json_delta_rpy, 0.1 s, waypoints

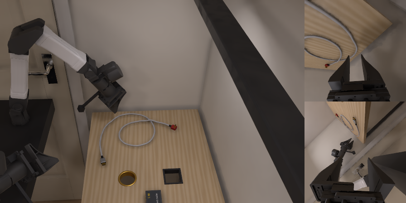R 236 22 130, 48 83 -27, -72 20 -66, 75. L 432 362 65, 42 25 -87, -54 84 -2, 34. Camera 512 -607 919, 7 76 -64, 100 -8 3

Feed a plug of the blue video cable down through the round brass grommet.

{"right": {"position": {"x": 0.1, "y": -0.1, "z": 0.0}}, "left": {"position": {"x": 5.4, "y": 3.6, "z": -16.4}, "rotation": {"roll": -0.1, "pitch": -0.4, "yaw": -0.7}, "grip": 0.40}}
